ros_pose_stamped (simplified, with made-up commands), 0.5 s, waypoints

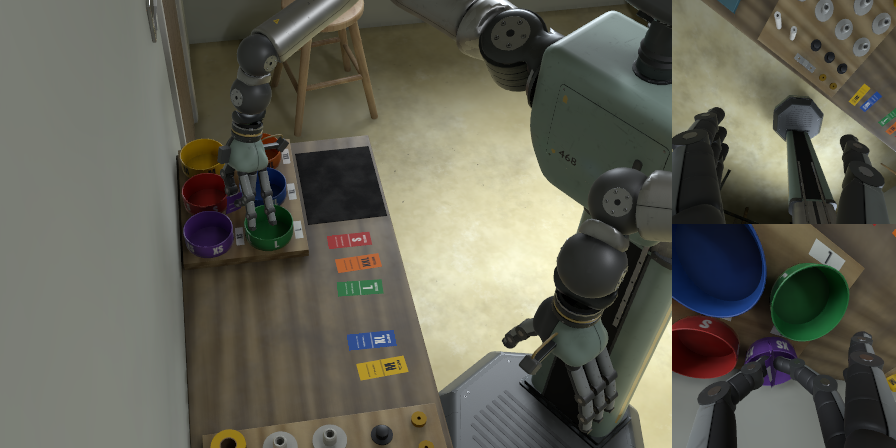R 451 -559 921, 30 12 -95, 1 99 13, 0, tips 0 -21 144, 23 83 144, 0 -5 143, -23 78 145. L 448 185 1183, 0 0 -100, 0 -100 0, 126, tips 0 76 145, 23 -74 147, 0 -74 147, -23 -74 147. Base. Camera 1073 473 2172, -43 -51 -74, -76 65 0
right_pose: {position: {x: 0.4512, y: -0.5587, z: 0.9212}, orientation: {x: 0.017, y: 0.986, z: 0.066, w: 0.150}}
right_gripper: {position: 0.0000}
right_thumb: {thumb_x: 0.0000, thumb_y: -0.0213, thumb_z: 0.1437}
right_index: {index_x: 0.0230, index_y: 0.0829, index_z: 0.1438}
right_middle: {middle_x: 0.0000, middle_y: -0.0046, middle_z: 0.1430}
right_ring: {ring_x: -0.0230, ring_y: 0.0781, ring_z: 0.1452}
left_pose: {position: {x: 0.4482, y: 0.1852, z: 1.1830}, orientation: {x: -1.000, y: -0.001, z: 0.001, w: 0.000}}
left_gripper: {position: 0.1261}
left_thumb: {thumb_x: 0.0000, thumb_y: 0.0757, thumb_z: 0.1449}
left_index: {index_x: 0.0230, index_y: -0.0740, index_z: 0.1466}
left_middle: {middle_x: 0.0000, middle_y: -0.0740, middle_z: 0.1466}
left_ring: {ring_x: -0.0230, ring_y: -0.0740, ring_z: 0.1466}
base: {forward: 0.0000, left: 0.0000, turn_left: 0.000}

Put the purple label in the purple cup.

right_pose: {position: {x: 0.5173, y: -0.5688, z: 0.8870}, orientation: {x: 0.077, y: 0.981, z: 0.080, w: 0.160}}
right_thumb: {thumb_x: 0.0000, thumb_y: -0.0153, thumb_z: 0.1427}
right_index: {index_x: 0.0230, index_y: 0.0882, index_z: 0.1399}
right_middle: {middle_x: 0.0000, middle_y: -0.0104, middle_z: 0.1398}
right_ring: {ring_x: -0.0230, ring_y: 0.0778, ring_z: 0.1453}
left_pose: {position: {x: 0.4485, y: 0.1852, z: 1.1828}, orientation: {x: -1.000, y: -0.001, z: 0.002, w: -0.001}}
base: {forward: 0.0001, left: 0.0001, turn_left: 0.000}
